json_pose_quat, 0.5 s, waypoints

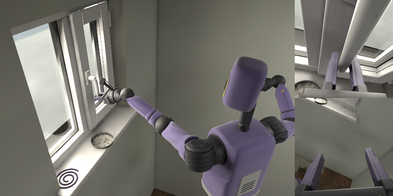R 320 -263 1627, 48 83 -30, 86 -36 37, 68. L 555 404 1609, 70 64 -31, 71 -69 17, 18. Camera -458 556 2233, 78 -32 -54, -38 -92 -1
{"right": {"position": [0.320, -0.263, 1.627], "rotation": [0.191, -0.604, -0.532, -0.561], "gripper": 0.068}, "left": {"position": [0.555, 0.404, 1.609], "rotation": [0.162, -0.723, -0.361, -0.566], "gripper": 0.018}}

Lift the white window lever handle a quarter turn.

{"right": {"position": [0.323, -0.267, 1.625], "rotation": [0.193, -0.604, -0.532, -0.561]}, "left": {"position": [0.587, 0.374, 1.624], "rotation": [0.031, -0.670, -0.433, -0.602], "gripper": 0.000}}
